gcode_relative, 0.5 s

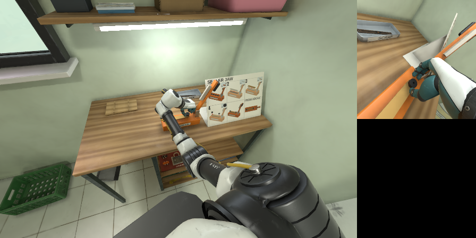R 518 -431 890, 0 -14 -99, 3 -99 14, 30, tips 14 24 125, 24 69 126, 6 69 125, -10 42 57, -22 41 52. Base. Head -34 45. Camera 77 -49 1449, 56 -39 -73, -56 -83 2

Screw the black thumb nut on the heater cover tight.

G91 G1 X-0.7 Y-0.7 Z-1.6 A0.0 B-0.3 C55.9 S31.4
M100 (thumb) 0.9 -0.2 0.0
M100 (index) 0.0 1.1 0.0
M100 (ring) -0.9 0.7 5.8
M100 (little) 0.7 -1.9 3.0
